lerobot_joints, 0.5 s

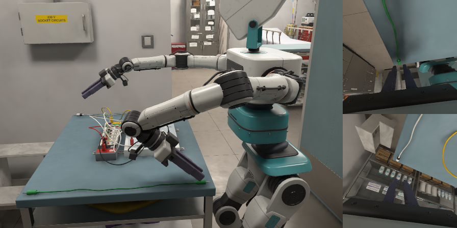R joints 88 46 -88 61 -109 35 9, 791 -376 125, 83 5 -55, -17 97 -18, 23. L joints 106 41 -129 76 -51 110 -156, 353 333 39, -74 3 -67, -4 -100 0, 23. Torso joints 331. Base. Camera 530 1158 523, -11 -94 -32, -99 12 -2
{"right_j1.pos": 87.9, "right_j2.pos": 45.6, "right_j3.pos": -87.8, "right_j4.pos": 60.9, "right_j5.pos": -108.9, "right_j6.pos": 35.0, "right_j7.pos": 8.7, "right_grip.pos": 18, "left_j1.pos": 105.8, "left_j2.pos": 40.9, "left_j3.pos": -129.5, "left_j4.pos": 76.2, "left_j5.pos": -51.0, "left_j6.pos": 109.8, "left_j7.pos": -156.5, "left_grip.pos": 18, "t1.pos": 331.2, "forward.pos": 0.0, "left.pos": 0.0, "turn_left.pos": 0.0}

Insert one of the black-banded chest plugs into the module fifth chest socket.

{"right_j1.pos": 78.4, "right_j2.pos": 34.8, "right_j3.pos": -84.8, "right_j4.pos": 38.5, "right_j5.pos": -106.4, "right_j6.pos": 24.5, "right_j7.pos": 13.3, "right_grip.pos": 18, "left_j1.pos": 105.8, "left_j2.pos": 40.9, "left_j3.pos": -129.5, "left_j4.pos": 76.2, "left_j5.pos": -51.0, "left_j6.pos": 109.8, "left_j7.pos": -156.5, "left_grip.pos": 18, "t1.pos": 331.2, "forward.pos": -0.1, "left.pos": 0.0, "turn_left.pos": 0.0}
